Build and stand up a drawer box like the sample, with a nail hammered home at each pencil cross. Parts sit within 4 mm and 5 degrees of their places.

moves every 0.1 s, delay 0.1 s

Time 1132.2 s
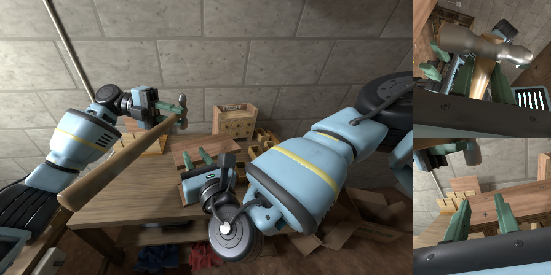C534 R486562327461503592592501539034e569523304 L480556336595510470511401502024e404579286 E496534

L498490501
L501463500
L502473498
hold
hold
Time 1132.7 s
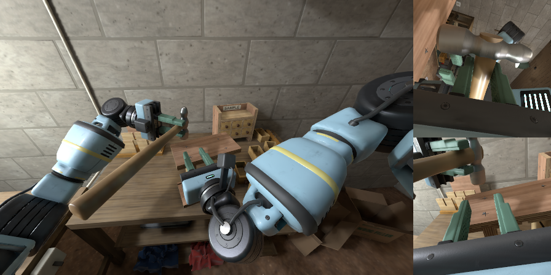C534 R486562327461503592592501539034e569523303 L480551336595509469510401503024e404577286 E496535

hold
hold
R504499500498503501500 L496491500500498500500
R507498500495506503500 L489485502500496500500
R509497499492508504500 L475488503501491500500e476496490
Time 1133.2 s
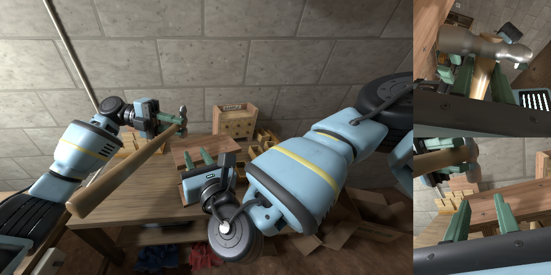C534 R488562327465506593594504535034e570523303 L478548336596509472510401503024e403575286 E496535

R512496499490510505500 L464496505502486501500e464502481
R514496500488511507500 L455499506502482501500e460505475
R515496500488512507500 L453500507502482501500e463505473
R516495500488513507500 L453499507503482502500e465502471
R516496499488513507500 L453502508503482502500e468501471
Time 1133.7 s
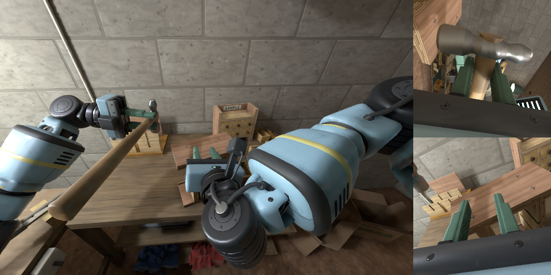C534 R496559327483523596597520512034e573524303 L455547339599513504513401502024e383577273 E496535

R516496499488512507500e505497498 L455507510502483504500e472498473
R515496499488512507500e505486495 L458514513501484507500
R516495499488512507500e504478491 L462521515501484510500
R517496498487512507500e508475489 L465527517500485512500
R520496498487511509500e515480488 L467529517500486512500
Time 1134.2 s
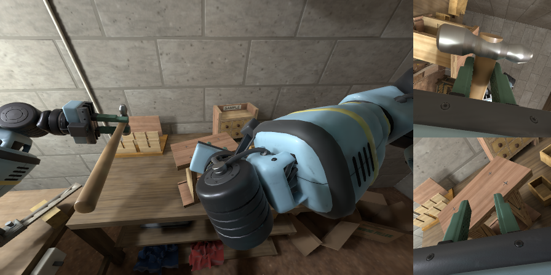C534 R504557326500544590593533484034e576516300 L433556347590527534527404505024e371575260 E496535

R523496499488510510500e525491490 L468528517500487512500
R528497499489509512500 L471530516499487513500
R530497499489508513500 L474530516498487514500
R531497499489507514500 L480528514498488514500
R531497499489506514500 L486529512498488515500
